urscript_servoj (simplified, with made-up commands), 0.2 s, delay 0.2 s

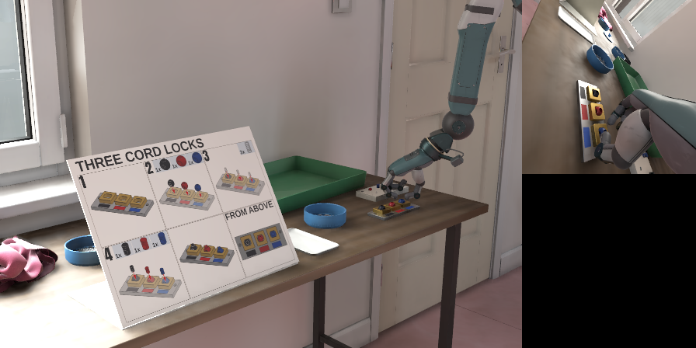R joints 1 43 131 -36 -12, 521 1 22, 9 -13 -99, 99 15 8, 8, tips 17 30 106, 18 62 108, 7 43 73. Torso joints 605. Base. Camera 551 1752 563, 18 -95 -27, -98 -18 0
servoj([0.0142, 0.7527, 2.2888, -0.6326, -0.2102])
rq_move(234)
set_thumb([0.017, 0.030, 0.106])
set_index([0.018, 0.062, 0.108])
set_middle([0.007, 0.043, 0.073])
set_torso([0.605])
set_base([0.000, 0.000, 0.0000])

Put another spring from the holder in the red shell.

servoj([0.0133, 0.7350, 2.2948, -0.6208, -0.2096])
rq_move(235)
set_thumb([0.018, 0.031, 0.106])
set_index([0.018, 0.063, 0.108])
set_middle([0.007, 0.043, 0.074])
set_base([0.000, 0.000, -0.0005])
